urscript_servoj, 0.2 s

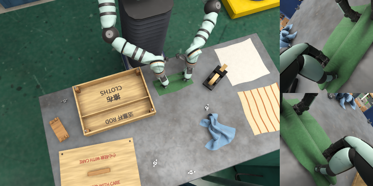R joints 59 26 -64 67 66 -66 59, 564 -68 868, -18 0 -98, 95 26 -17, 17, tips 15 21 105, 17 52 106, 4 49 106. L joints 56 25 -58 67 63 -69 57, 564 71 867, -18 0 -98, -95 25 17, 16, tips 14 -21 105, 17 -52 106, 3 -48 106. Torso joints 337. Base. Camera 958 -358 2091, -29 10 -95, 31 95 1
servoj([1.0330, 0.4552, -1.1211, 1.1647, 1.1458, -1.1569, 1.0364]) # right
rq_move(200) # right
set_thumb([0.015, 0.021, 0.105]) # right
set_index([0.017, 0.052, 0.106]) # right
set_middle([0.004, 0.049, 0.106]) # right
servoj([0.9784, 0.4298, -1.0132, 1.1625, 1.1030, -1.2123, 0.9958]) # left
rq_move(203) # left
set_thumb([0.014, -0.021, 0.105]) # left
set_index([0.017, -0.052, 0.106]) # left
set_middle([0.003, -0.048, 0.106]) # left
set_torso([0.337])
set_base([0.000, 0.000, 0.0000])

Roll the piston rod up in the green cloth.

servoj([1.0207, 0.4720, -1.1228, 1.2099, 1.1365, -1.1732, 1.0657]) # right
rq_move(246) # right
set_thumb([0.015, 0.043, 0.099]) # right
set_index([0.017, 0.038, 0.101]) # right
set_middle([0.004, 0.042, 0.103]) # right
servoj([0.9653, 0.4428, -1.0150, 1.2050, 1.0971, -1.2315, 1.0254]) # left
rq_move(249) # left
set_thumb([0.015, -0.041, 0.099]) # left
set_index([0.017, -0.038, 0.101]) # left
set_middle([0.004, -0.041, 0.103]) # left
